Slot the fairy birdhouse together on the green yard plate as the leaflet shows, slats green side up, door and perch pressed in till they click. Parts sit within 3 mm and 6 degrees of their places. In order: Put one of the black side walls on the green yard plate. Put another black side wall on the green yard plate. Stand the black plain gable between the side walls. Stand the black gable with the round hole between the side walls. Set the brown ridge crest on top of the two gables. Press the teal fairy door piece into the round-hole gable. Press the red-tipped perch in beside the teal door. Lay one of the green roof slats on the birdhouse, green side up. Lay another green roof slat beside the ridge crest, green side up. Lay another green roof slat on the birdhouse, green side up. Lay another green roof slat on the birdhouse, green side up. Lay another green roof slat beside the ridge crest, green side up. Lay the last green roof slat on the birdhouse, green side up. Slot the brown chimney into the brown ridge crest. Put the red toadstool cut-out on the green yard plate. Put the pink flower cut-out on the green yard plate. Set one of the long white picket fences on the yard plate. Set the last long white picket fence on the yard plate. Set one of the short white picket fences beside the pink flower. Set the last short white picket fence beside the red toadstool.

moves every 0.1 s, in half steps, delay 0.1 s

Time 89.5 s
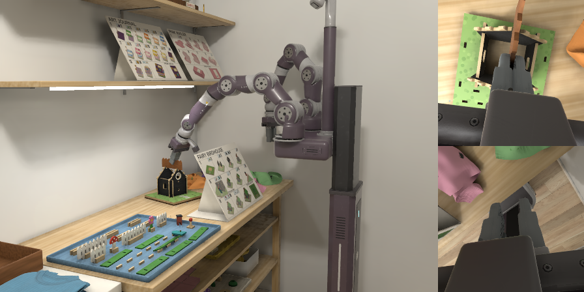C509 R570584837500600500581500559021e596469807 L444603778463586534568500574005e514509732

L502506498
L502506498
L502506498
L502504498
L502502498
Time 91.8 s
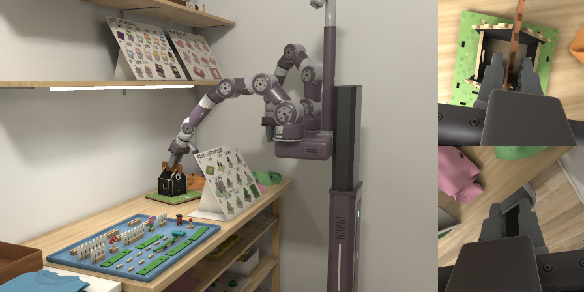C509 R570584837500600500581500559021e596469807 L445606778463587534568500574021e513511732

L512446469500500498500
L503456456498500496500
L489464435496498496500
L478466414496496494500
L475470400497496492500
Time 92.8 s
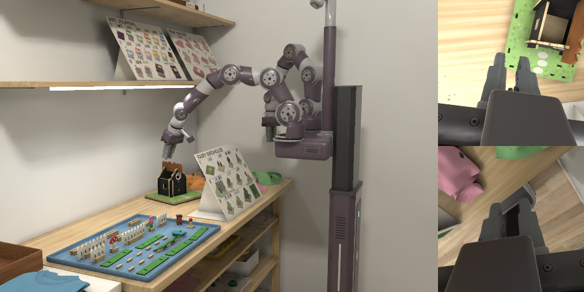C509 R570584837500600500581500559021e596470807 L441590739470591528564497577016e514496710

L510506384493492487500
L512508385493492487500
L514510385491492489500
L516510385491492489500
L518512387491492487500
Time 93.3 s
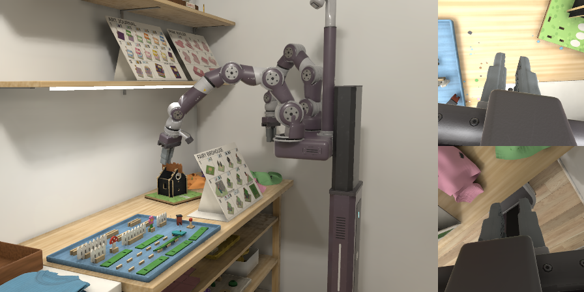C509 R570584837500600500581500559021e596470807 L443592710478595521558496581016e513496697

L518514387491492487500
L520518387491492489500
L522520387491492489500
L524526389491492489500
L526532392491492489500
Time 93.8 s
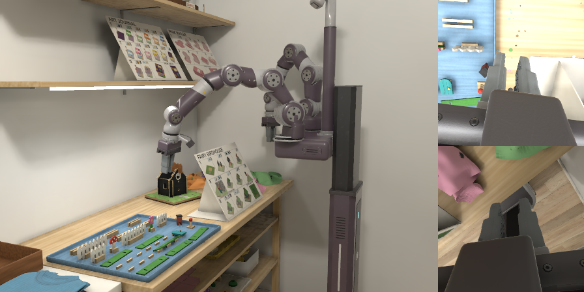C509 R570584837500600500581500559021e596470807 L447596684485598514553496585016e512499687

L530538396491494491500
L533544400491494491500
L535554406491494491500
L538562413491492491500
L540570421490494493500
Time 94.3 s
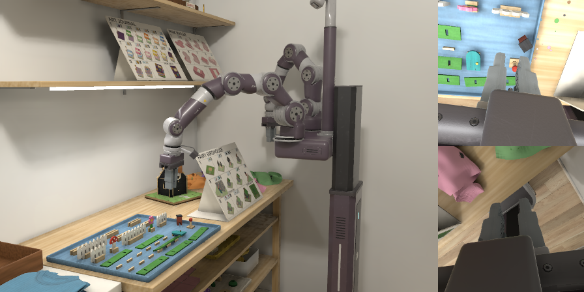C509 R570584837500600500581500559021e596470807 L455609656494600506547497588016e510510672

L541574427492494493500
L541572437492494495500
L534566446494496496500
L525556464494498498500
L516546479
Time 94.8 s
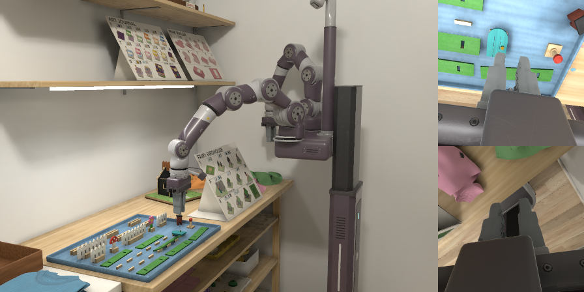C509 R570584837500600500581500559021e596470807 L463625640499600501543499590016e510522665

L507526490
L504508498
L502498500
hold
hold
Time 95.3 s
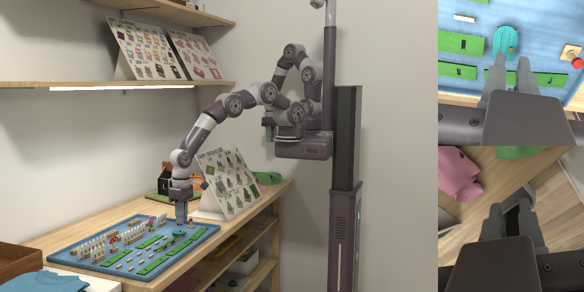C509 R570584837500600500581500559021e596470807 L465632637499600500543501590016e510527663

hold
L502498502
hold
hold
L504496502
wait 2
L498506502502500498500
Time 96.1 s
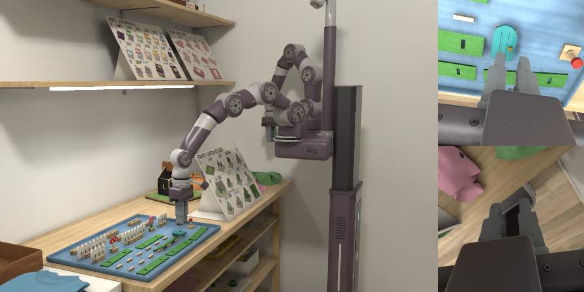C509 R570584837500600500581500559021e596470807 L465632637499600499543501590016e510526663

L494512502
L494514502
L498512502
L502516502
L504522500
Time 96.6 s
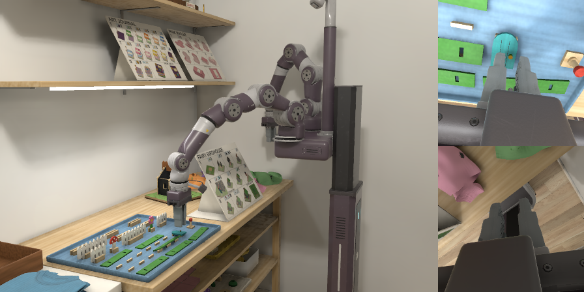C509 R570584837500600500581500559021e596470807 L463635638500600500543499590016e509530663

L502520500500498500500
L502516500
L502510502
L502506500
hold
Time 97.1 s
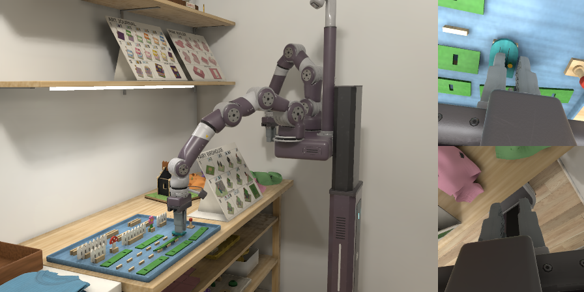C509 R570584837500600500581500559021e596470807 L464640638501600501542499591016e508535663

hold
L502498500500500500484
hold
hold
L502498500500500500503
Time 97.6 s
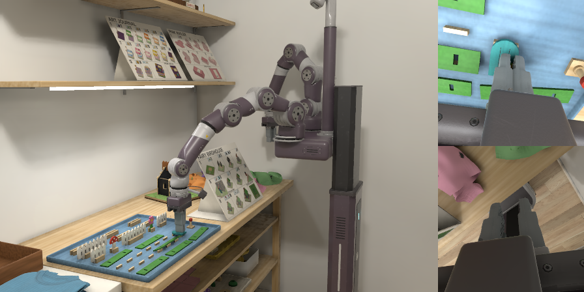C509 R570584837500600500581500559021e596470807 L464640638501600501542499591004e508535663

hold
hold
hold
hold
L502494502500500502500
L502488502
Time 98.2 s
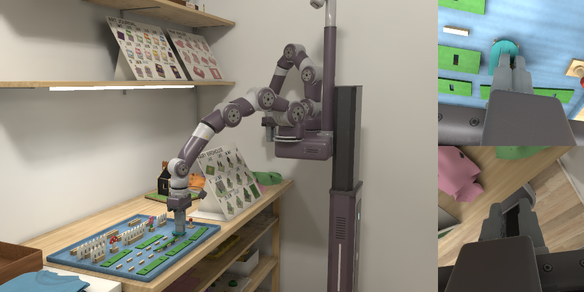C509 R570584837500600500581500559021e596470807 L464640637501600501542499591005e508535663

L502484502498502502500
L502484502498498500500
L502488502500478500500
L502492500502454500500
L504498500502426500500
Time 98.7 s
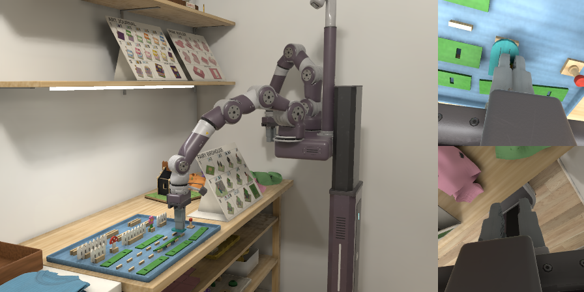C509 R570584837500600500581500559021e596470807 L463637638500600500527500596005e508532663

L502498500500406500500
L502498500500396500500
L502496502500392500500
L504498502500390500500
L502498500500392500500
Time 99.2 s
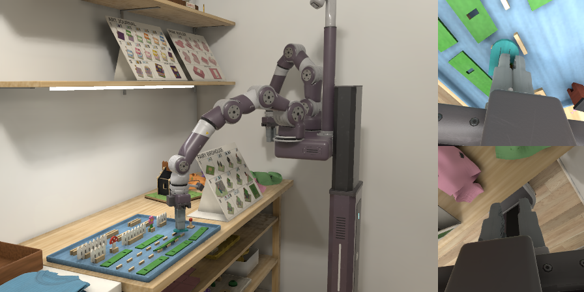C509 R570584837500600500581500559021e596470807 L463637638500600500448500585005e508532663

L502498500502392500500
L502496500502390500500
L502496502500392500500
L502496502500392500500
L502496500500392500500
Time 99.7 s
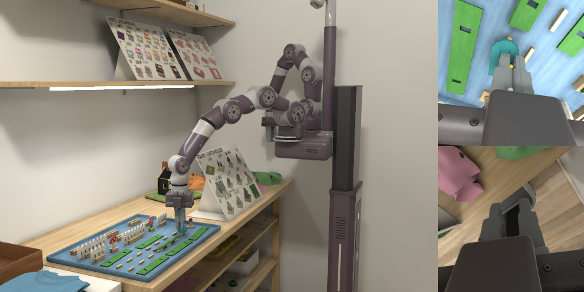C509 R570584837500600500581500559021e596470807 L463637638500600500400500495005e508532663

L502498500500392500500
L502498500500392500500
L502498502500394502500
L502496500500412502500
L500496498500438500500
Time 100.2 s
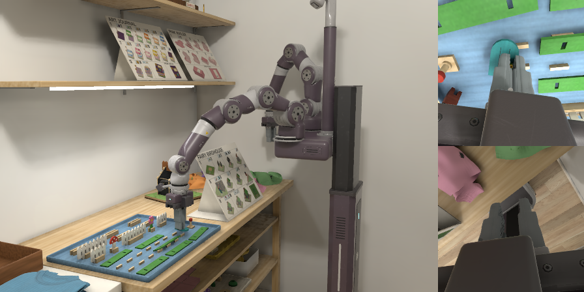C509 R570584837500600500581500559021e596470807 L463638638500600500444500417005e508532663

L489496487500466500500
L477500480
L483504485
L494508494
L500510498
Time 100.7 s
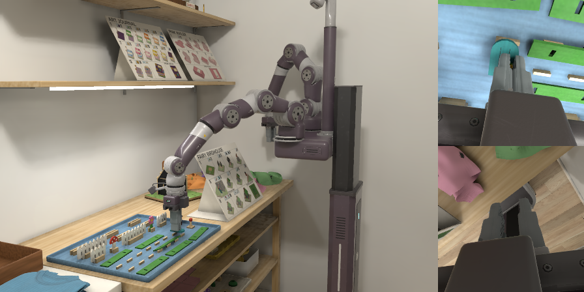C509 R570584837500600500581500559021e596470807 L460638635500600500458500409005e507536662

L502510500
L502506502
hold
hold
hold
L504498500500498500509
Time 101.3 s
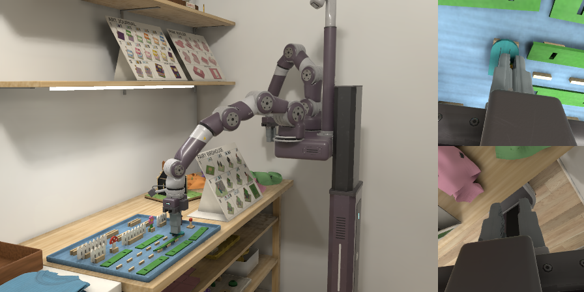C509 R570584837500600500581500559021e596470807 L460640634500600500457500410005e507539661

hold
L502498500500500500500
hold
L502488502500500502500
L504470502500498504500
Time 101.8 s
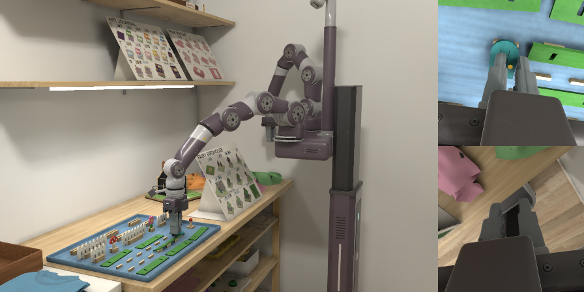C509 R570584837500600500581500559021e596470807 L460640634500600500458500409014e507539661

L504464500499496510500
L504470500501492520500
L506480500502488530500
L508486501502486534500e536464497
L508490501502486534500e540476499
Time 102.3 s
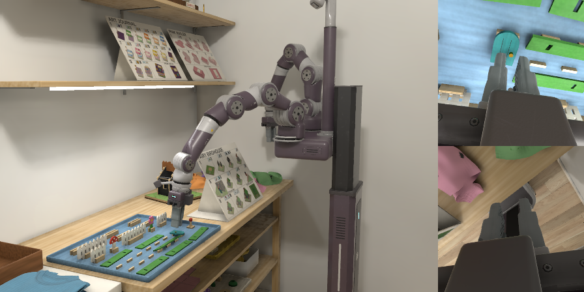C509 R570584837500600500581500559021e596470807 L460634635480598500466493406014e513527661

Re500498500 L508492501504488534500e546492501
L508492499504488534500
L508492499504486534500
L508492499505486536500
L508492501507488537500
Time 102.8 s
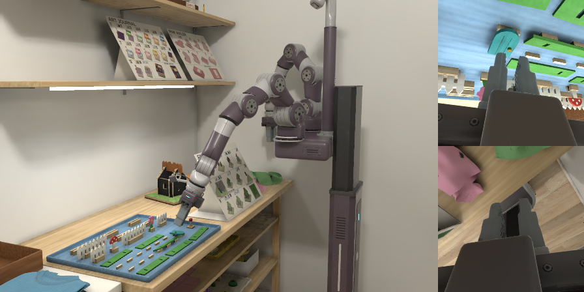C509 R570584837500600500581500559021e596470807 L462632634451587499481488403014e526529663

L508492503507490537500
L508490503507490537500e551540516
Re502500498 L508490503509490537500e540532507
L508490501509490537500e526522496
L508490501509492537503e519518489
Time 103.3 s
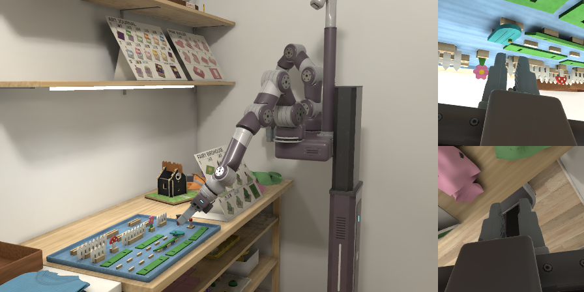C509 R570584837500600500581500559021e596470807 L464630635429570499492491401014e537537667

L510488501509492537500e515520487
Re500500500 L512488501510492535500e517526487
Re500498500 L512492501510494533500e511528485
Re500498500 L504502500508496525500e501528482
L492512501505498514500
